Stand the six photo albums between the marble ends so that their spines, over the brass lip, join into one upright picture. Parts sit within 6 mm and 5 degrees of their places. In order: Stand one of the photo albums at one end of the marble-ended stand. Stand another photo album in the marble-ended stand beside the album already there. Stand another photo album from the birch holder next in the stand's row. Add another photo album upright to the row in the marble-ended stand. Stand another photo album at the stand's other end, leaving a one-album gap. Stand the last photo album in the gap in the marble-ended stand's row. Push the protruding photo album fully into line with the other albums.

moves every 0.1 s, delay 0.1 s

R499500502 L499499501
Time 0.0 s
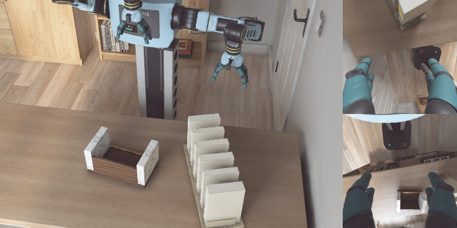C541 R461731646500600500595500467112t519434631i519566631m481566631r481434631e389691667 L561757604500600500405500533111t519566631i519434631m481434631r481566631e591734666

Lt500502499i500498499m500498499r500502499
Lt500510495i500490495m500490495r500510495
R499499501 Lt500520489i500480489m500480489r500520489
Lt500524484i500475484m500475484r500525484
Lt500519486i500480485m500480485r500520485
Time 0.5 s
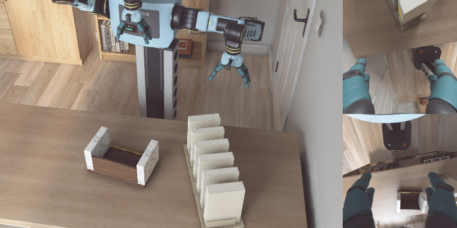C541 R461731646500600500595500467112t519434631i519566631m481566631r481434631e389691667 L561757604500600500405500533111t519584621i519417623m481417623r481583623e591734666

Li500488490m500488490r500512490
hold
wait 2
R500498502 L500497502
R500493502e501493500 L500492502e500493500
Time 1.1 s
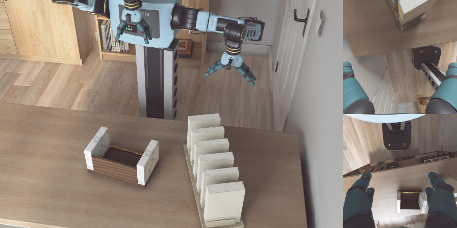C541 R461731646500600500595500467112t519434631i519566631m481566631r481434631e389691667 L561757604500600500405500533111t519595613i519406613m481406613r481594613e591734666

R499485502e501485500 L499484502e500485500
R499477501e501478500 L499476501e500478499
R499470502e502475500 L499470501e500475497
R499470502e502475500 L499470501e500475498
